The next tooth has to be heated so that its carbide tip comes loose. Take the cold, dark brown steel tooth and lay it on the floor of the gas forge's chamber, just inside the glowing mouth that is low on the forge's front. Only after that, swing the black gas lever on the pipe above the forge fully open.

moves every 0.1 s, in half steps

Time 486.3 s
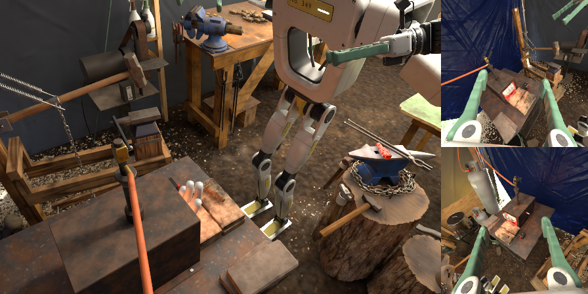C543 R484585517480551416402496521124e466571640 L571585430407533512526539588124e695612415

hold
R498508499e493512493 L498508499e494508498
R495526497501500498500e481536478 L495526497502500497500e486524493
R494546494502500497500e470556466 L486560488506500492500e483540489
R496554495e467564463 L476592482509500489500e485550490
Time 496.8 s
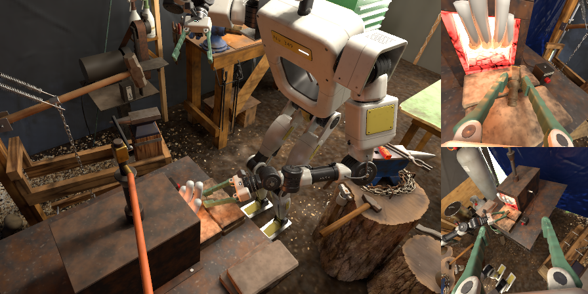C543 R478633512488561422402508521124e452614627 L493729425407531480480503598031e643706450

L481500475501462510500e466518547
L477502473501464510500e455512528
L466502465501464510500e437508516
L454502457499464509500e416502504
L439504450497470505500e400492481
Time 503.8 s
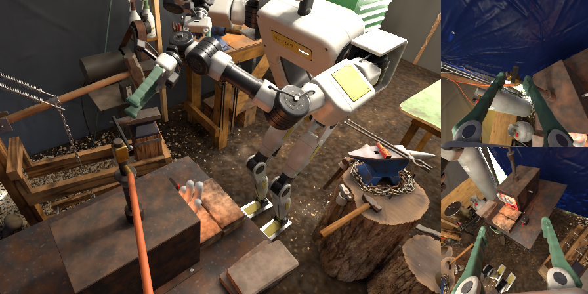C543 R478633512488561422402508521124e452614627 L446613406456524414470587540043e552623429

L488508478
L483510467
L480512461
L479512460
L480512461
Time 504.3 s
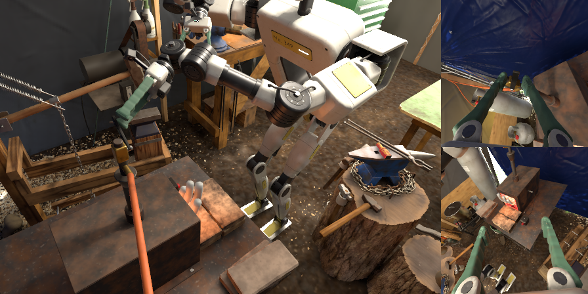C543 R478633512488561422402508521124e452614627 L441616397457524413470587539036e552620429

L482510469
L488508478
L493504488498502499500
hold
hold
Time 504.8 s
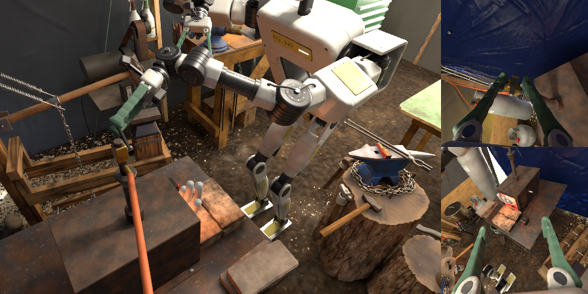C543 R478633512488561422402508521124e452614627 L439618392456524413471587539036e552619429

L502500501500500500464
hold
hold
hold
hold
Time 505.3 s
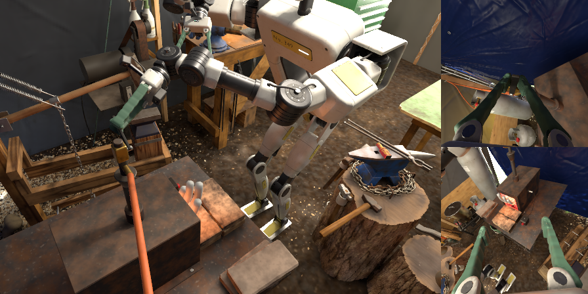C543 R478633512488561422402508521124e452614627 L439618392456524413471587539015e552619429

hold
L500498500502500501500
L501496498508500506500
L502492497517500511500
L504486493522500517500
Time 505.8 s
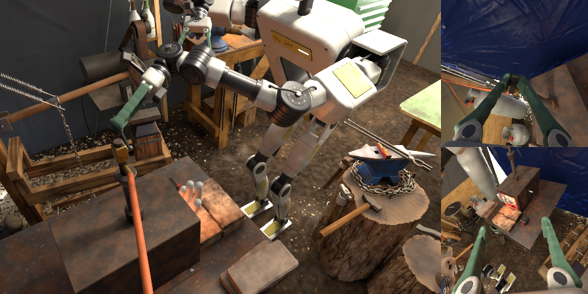C543 R478633512488561422402508521124e452614627 L440617392455529416466582546015e552620428

L506484492527500520500
L507484490529500522500
L507484490527500520500
L508486488526500522500
L509486487528498523500
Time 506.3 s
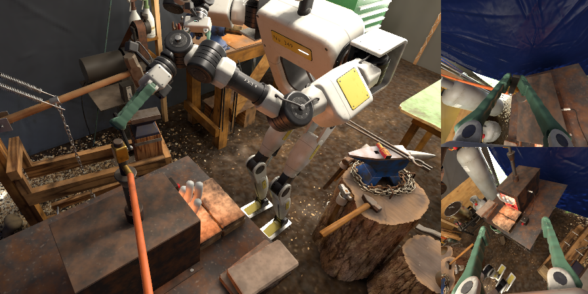C543 R478633512488561422402508521124e452614627 L442613389447541426453558566015e554625426

L509486487528498523500
L509488487526498522500e504530501
L510490485526498522500e503530502
L510490485528498523500
L511492483528498523500
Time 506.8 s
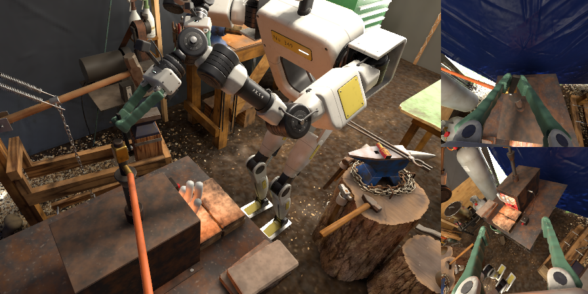C543 R478633512488561422402508521124e452614627 L444611386438549438444527578015e554632427

L511494483528498523500
L511494483528498523500
L511496483527498520500
L509498487522498517500
L508498488516498513500
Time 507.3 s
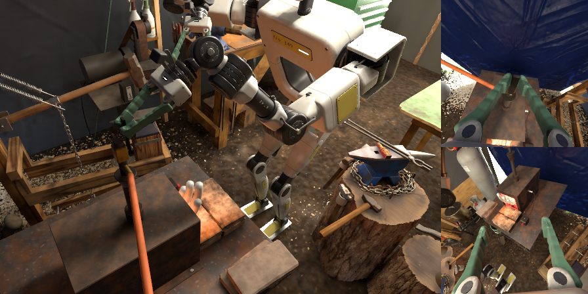C543 R478633512488561422402508521124e452614627 L447610382429550451441497581015e554639430

hold
hold
hold
L501498498502498501527
L503498502502498501536
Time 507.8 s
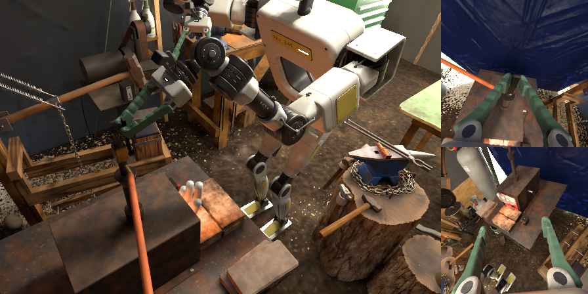C543 R478633512488561422402508521124e452614627 L447610382429550451441495581018e554640430

L517496514
L533498529498498499540
L552494541497500498531
L565494550497500498532
L570494554498500496500
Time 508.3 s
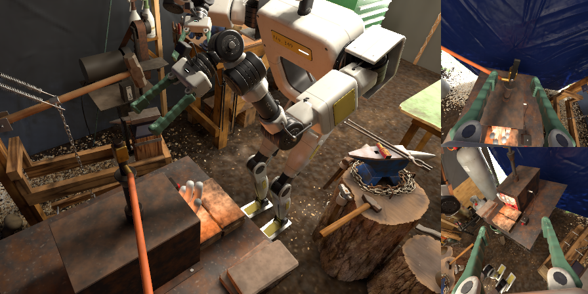C543 R478633512488561422402508521124e452614627 L460609392429549450441497581082e554648434

L568494553496500495511
L556494542
L539498531498498496500e500518514
L521500516e502506504
hold
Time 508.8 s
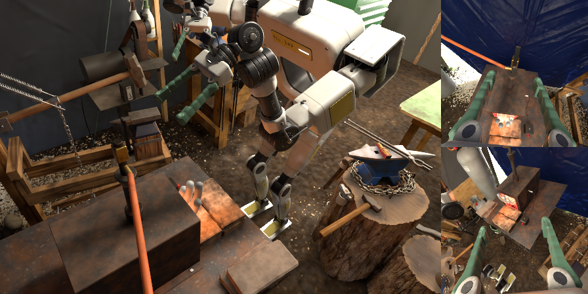C543 R478633512488561422402508521124e452614627 L471608400430549448440500580090e554655440

hold
L499500502
hold
hold
hold
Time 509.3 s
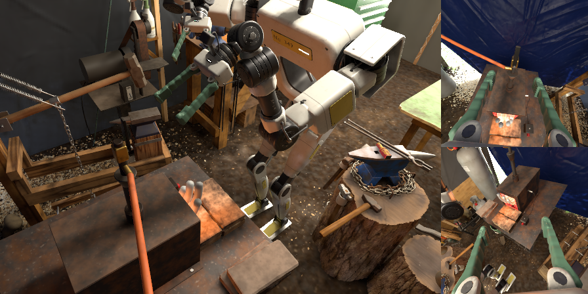C543 R478633512488561422402508521124e452614627 L471608400430550448440500580090e554654440

L499500502
hold
hold
hold
hold
